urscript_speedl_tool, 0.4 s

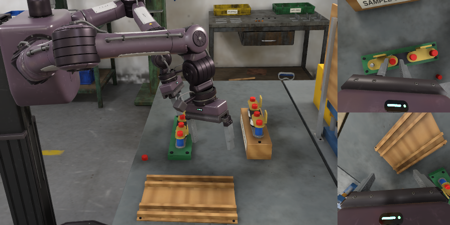R 98 502 905, 17 99 -3, -74 15 66, 110. L 24 581 1299, 32 94 -12, -36 0 -93, 30. Base. Camera 684, -2 41 91, 100 4 0

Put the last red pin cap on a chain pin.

speedl(in_tool([0.000, 0.000, 0.000, 0.00, 0.00, 0.00]), a=5) # right
rq_move(0) # right
speedl(in_tool([-0.037, 0.183, -0.052, -0.13, 0.12, 0.31]), a=5) # left
rq_move(161) # left
set_base([0.000, 0.000, 0.000])
